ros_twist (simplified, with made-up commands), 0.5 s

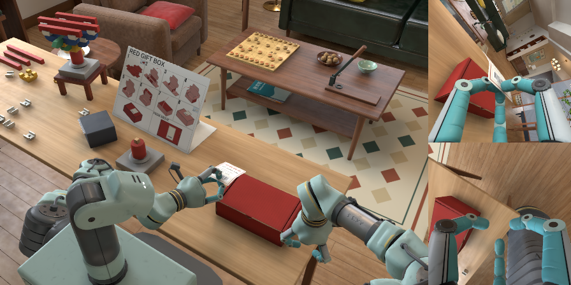R 440 -241 921, 17 0 -99, -99 -1 -17, 39, tips 0 -28 133, 24 13 133, -24 14 132. L 500 67 937, 95 -25 -17, 17 -4 99, 0, tips 0 11 132, 5 -2 132, -5 -2 132. Base. Camera -185 -366 1806, 62 41 -67, 55 -83 0

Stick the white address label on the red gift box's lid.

right_twist: {linear: {x: 0.000, y: 0.000, z: 0.000}, angular: {x: 0.00, y: 0.00, z: 0.00}}
right_gripper: {position: 0.040}
right_thumb: {thumb_x: 0.000, thumb_y: 0.000, thumb_z: 0.000}
right_index: {index_x: 0.000, index_y: 0.000, index_z: 0.000}
right_middle: {middle_x: 0.000, middle_y: 0.000, middle_z: 0.000}
left_twist: {linear: {x: 0.000, y: 0.000, z: 0.000}, angular: {x: 0.00, y: 0.00, z: 0.00}}
left_gripper: {position: 0.011}
left_thumb: {thumb_x: 0.000, thumb_y: 0.000, thumb_z: 0.000}
left_index: {index_x: 0.000, index_y: 0.000, index_z: 0.000}
left_middle: {middle_x: 0.000, middle_y: 0.000, middle_z: 0.000}
cmd_vel: {linear: {x: 0.010, y: -0.142}, angular: {z: 0.013}}
